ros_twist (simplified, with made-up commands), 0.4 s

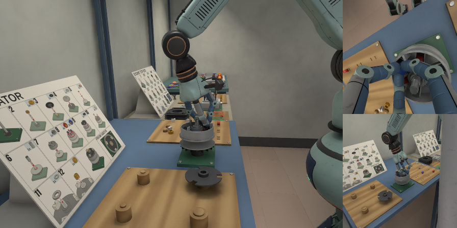R 367 113 110, -24 -29 -93, 58 72 -37, 6, tips 0 -8 144, 10 4 146, -12 5 146. Base. Camera 97 789 342, 48 -83 -27, -87 -49 -4

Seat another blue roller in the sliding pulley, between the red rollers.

twist: {linear: {x: -0.001, y: 0.001, z: -0.015}, angular: {x: 0.03, y: 0.04, z: -0.07}}
gripper: {position: 0.000}
thumb: {thumb_x: 0.000, thumb_y: 0.000, thumb_z: 0.000}
index: {index_x: 0.000, index_y: 0.000, index_z: 0.000}
middle: {middle_x: 0.000, middle_y: 0.000, middle_z: 0.000}
cmd_vel: {linear: {x: 0.000, y: 0.000}, angular: {z: 0.000}}
